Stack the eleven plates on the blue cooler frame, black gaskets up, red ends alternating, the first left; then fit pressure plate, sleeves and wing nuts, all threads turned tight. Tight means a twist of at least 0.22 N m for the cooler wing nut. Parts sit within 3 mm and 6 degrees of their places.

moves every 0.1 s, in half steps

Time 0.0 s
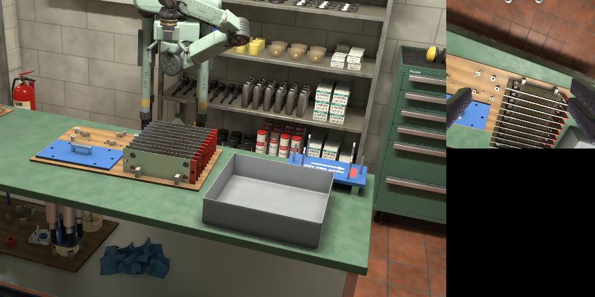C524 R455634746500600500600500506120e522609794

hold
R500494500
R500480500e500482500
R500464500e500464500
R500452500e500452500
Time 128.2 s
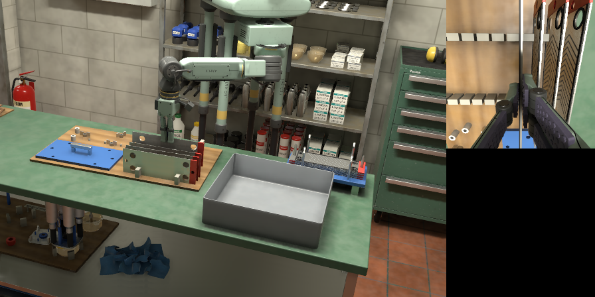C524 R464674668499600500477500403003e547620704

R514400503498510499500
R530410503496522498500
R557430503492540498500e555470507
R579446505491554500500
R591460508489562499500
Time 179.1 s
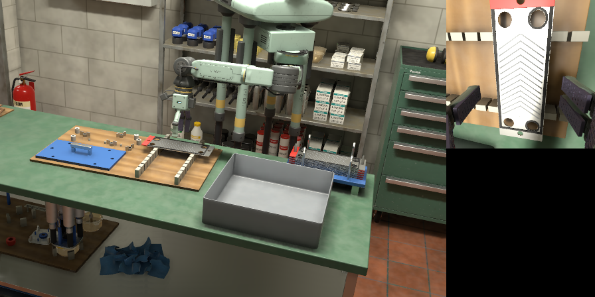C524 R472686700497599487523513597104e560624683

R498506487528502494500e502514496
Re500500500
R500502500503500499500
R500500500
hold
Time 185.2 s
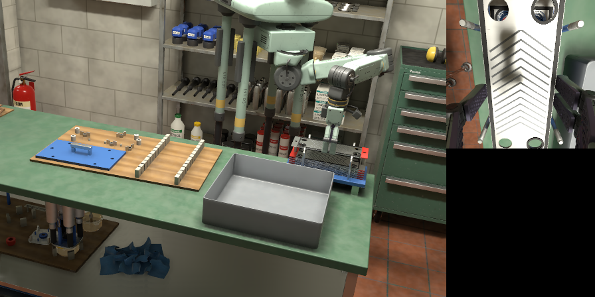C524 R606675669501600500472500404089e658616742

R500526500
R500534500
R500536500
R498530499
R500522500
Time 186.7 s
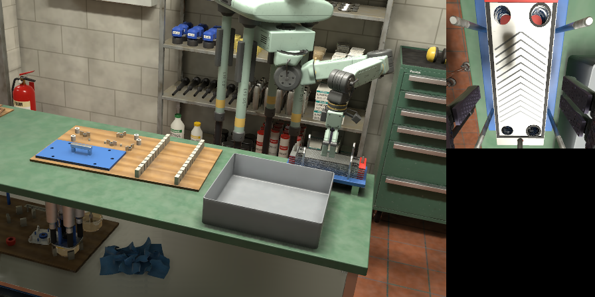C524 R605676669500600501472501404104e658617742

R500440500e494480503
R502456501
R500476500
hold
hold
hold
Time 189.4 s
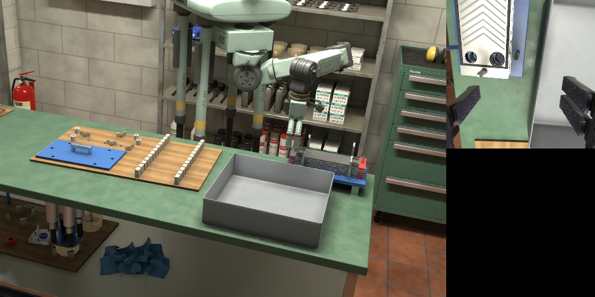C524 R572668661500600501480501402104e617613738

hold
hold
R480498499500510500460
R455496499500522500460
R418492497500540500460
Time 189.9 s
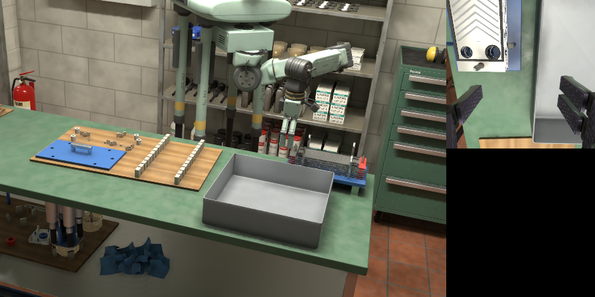C524 R566667661500600501470501405096e616613736

R391492497500554500460
R369492496497564501460
R359494498497568501460
R357498501500568500465e445504398
R357502506502568501500e435508396
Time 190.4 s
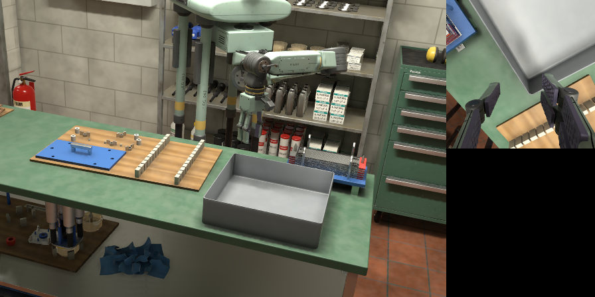C524 R531666660501600500422501437052e606612714

R357506513501568503500e430510402
R359508523499568502500
R357510531499570502500
R362512533500568500500
R362512533499568502500
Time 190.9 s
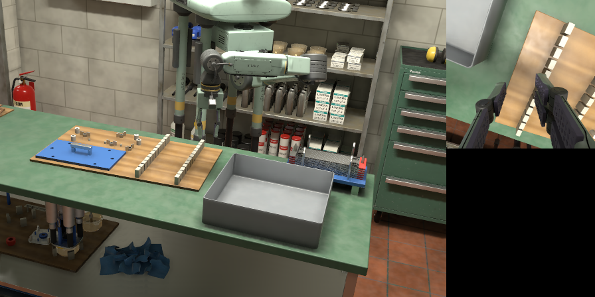C524 R498668666501600500401501487040e585613690

R361512532499570502500
R358512529501572503500e376520434
R358514524502572501500e368524441
R361514519499570502500e365522456
R360512516499568502500e363522468
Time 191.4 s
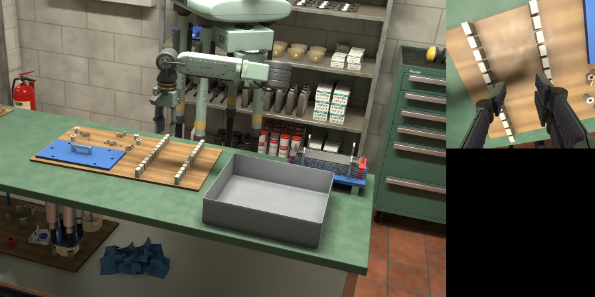C524 R458672673501600500416501554040e552617674

R357512514499570502500
R355512514499570502500
R355512514499570502500
R355512514499570502500
R357516513499570502500
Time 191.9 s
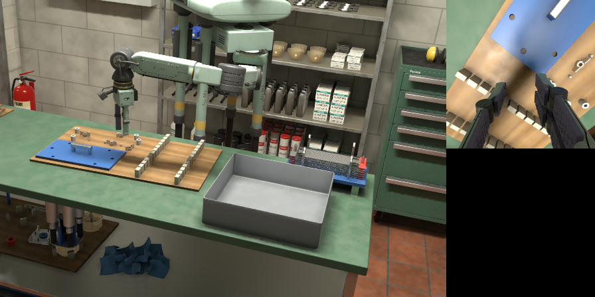C524 R421675677501600500464500593040e514622674

R363518511499568502500
R367520511499564502500
R374526510501562503500
R394532507498552504500
R423538504498538504500
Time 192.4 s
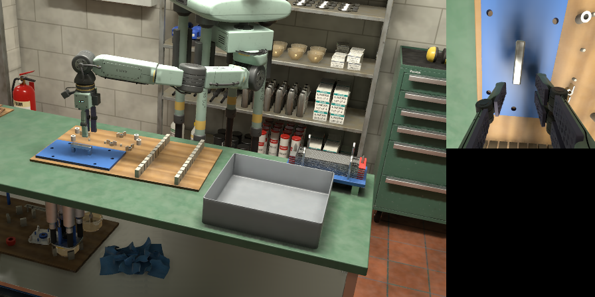C524 R390681681501600500516499599040e481629688

R455532499498522504500
R480526496499510502500
R497514494
R500506496
hold
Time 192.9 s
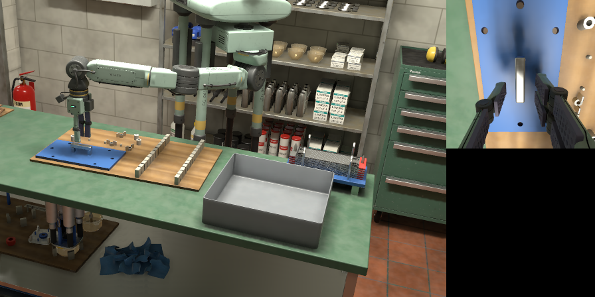C524 R386686681500600500523500597040e475632692

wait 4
R501500498
hold
hold
hold
R500512500
R499524502
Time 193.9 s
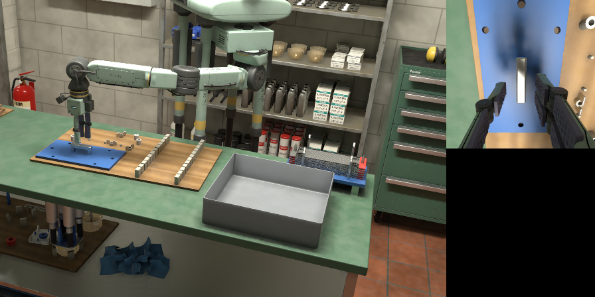C524 R386687681500600500523500597040e476632691

R499538502
R499540502
R500536500
R500524500
R500514500
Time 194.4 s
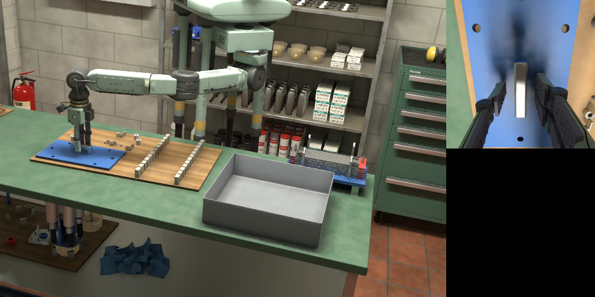C524 R386695681500600500523500597040e476636691

hold
hold
R500500500500500500460
hold
hold
hold
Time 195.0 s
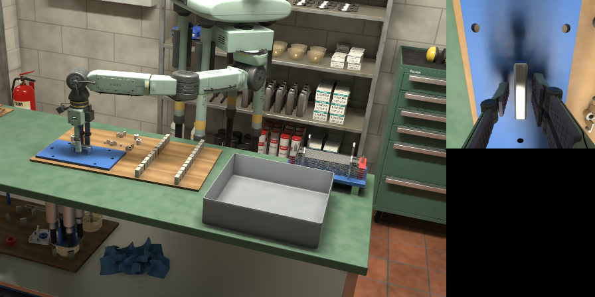C524 R386696681500600500523500597027e476637691

hold
hold
hold
hold
hold
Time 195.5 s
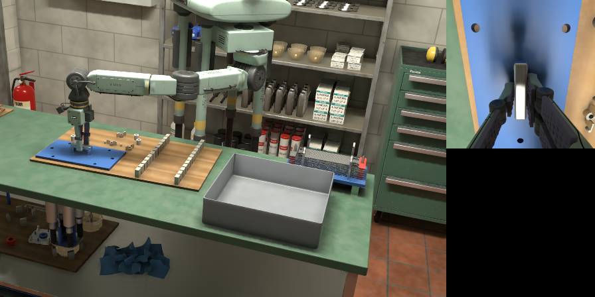C524 R386696681500600500523500597016e476637691

hold
R500496500
R500480500
R500460500
R500442500
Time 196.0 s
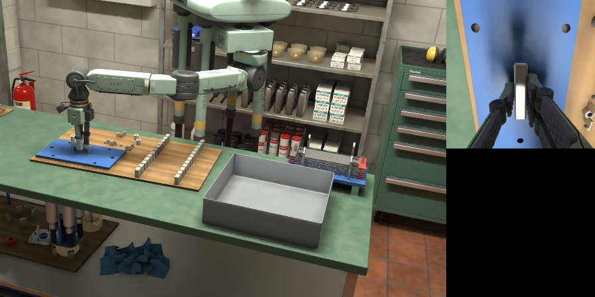C524 R386694681501600500523500597015e476636691

R501434503
R500452500
hold
hold
hold
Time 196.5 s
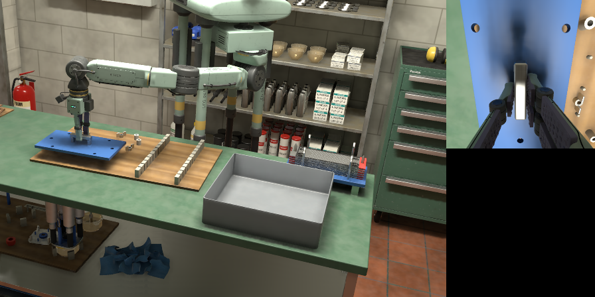C524 R386686681500600500523500597015e475632692

R520480501
R541466499
R576446493
R603434493
R626430492500502500500
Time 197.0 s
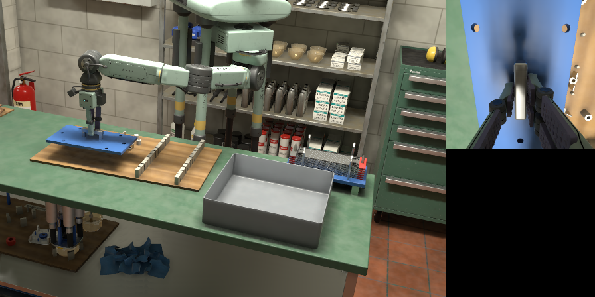C524 R400678680500600500523500597015e490627682

R637434493
R645450491
R649464493e639492465
R654476491501500498500e647500474
R654480491e648502486
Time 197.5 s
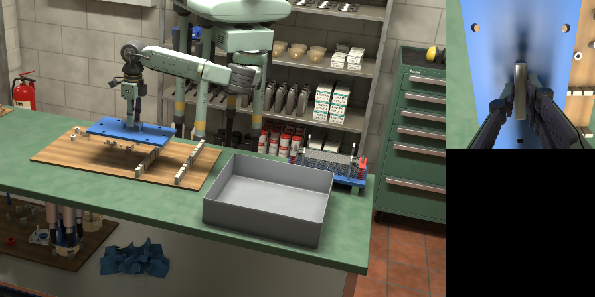C524 R436668678499600499524501597015e525622672

R654482491501502498500e649498500
R653480488
R653482479e649484531
R650480469e647478546
R647480462501500498500e637492552
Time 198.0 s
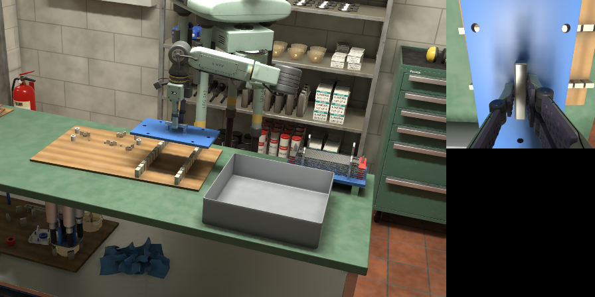C524 R474665674499600499526501597015e564620677

R645480457e631490565
R644482454e621484575
R646482455501500498500e611498577
R648482461e603488588
R646484469e593486594
